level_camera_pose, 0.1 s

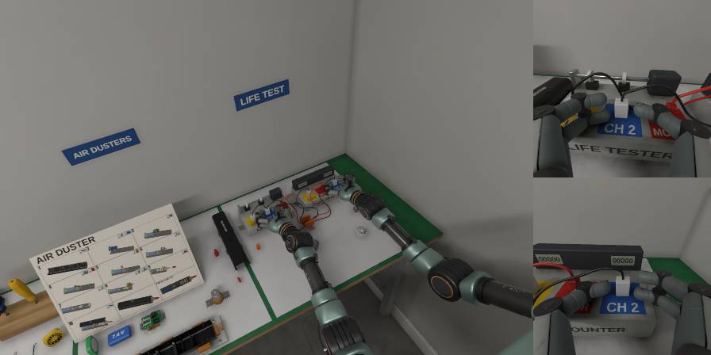R 179 871 946, -41 21 89, 90 -7 43, 29, tips 0 -23 129, 12 25 131, -12 22 130. L -101 870 812, -47 21 85, 88 2 48, 30, tips 0 23 130, 12 -27 131, -12 -22 130. Base. Camera 1731, -8 65 75, 99 12 0
R545718486459521589590493543029t500500500i500500500m500500500 L475718453453521585588502548030t500500500i500500500m500500500 B500500500

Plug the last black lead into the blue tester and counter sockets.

R546715484459521589590493543028i500498500m500500501 L476715451453521585588502548029i500504500m500497500
